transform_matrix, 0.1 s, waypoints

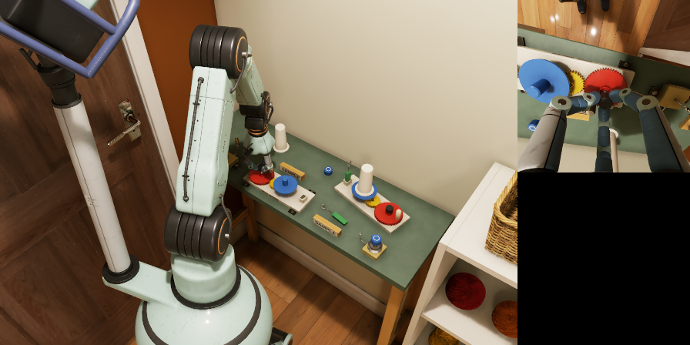R 407 58 61, 0 0 -100, 57 82 0, 15, tips 0 -13 145, 15 9 146, -14 8 145. Camera -491 -406 1100, 61 32 -73, 39 -92 -8
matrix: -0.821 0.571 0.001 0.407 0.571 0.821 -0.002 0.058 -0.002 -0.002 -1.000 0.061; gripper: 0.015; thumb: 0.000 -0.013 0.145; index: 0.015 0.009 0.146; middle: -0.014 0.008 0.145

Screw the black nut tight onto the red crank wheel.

matrix: -0.812 0.584 0.001 0.407 0.584 0.812 -0.005 0.058 -0.003 -0.003 -1.000 0.053; gripper: 0.000; thumb: 0.000 0.003 0.136; index: -0.012 -0.003 0.129; middle: 0.012 -0.002 0.129
